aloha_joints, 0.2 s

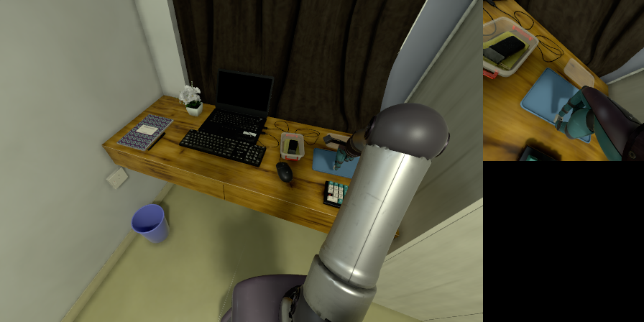R joints 25 40 -3 89 15 21 -21, 591 -250 55, -11 2 -99, 94 -33 -11, 2, tips 15 33 125, 16 57 127, 6 44 67, -10 41 60, -21 40 54. Torso joints 559. Base. Camera 22 153 694, 68 1 -74, 1 -100 0
[0.443, 0.696, -0.057, 1.553, 0.270, 0.367, -0.371, 0.02, 0.015, 0.033, 0.125, 0.016, 0.057, 0.127, 0.006, 0.044, 0.067, -0.010, 0.041, 0.060, -0.021, 0.040, 0.054, 0.559, 0.000, 0.000, 0.000]

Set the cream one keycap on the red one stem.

[0.783, 0.678, 0.314, 1.590, 0.245, 0.531, -0.915, 0.00, 0.016, 0.042, 0.123, 0.017, 0.049, 0.124, 0.006, 0.044, 0.067, -0.010, 0.041, 0.059, -0.021, 0.040, 0.054, 0.559, 0.000, 0.000, 0.000]
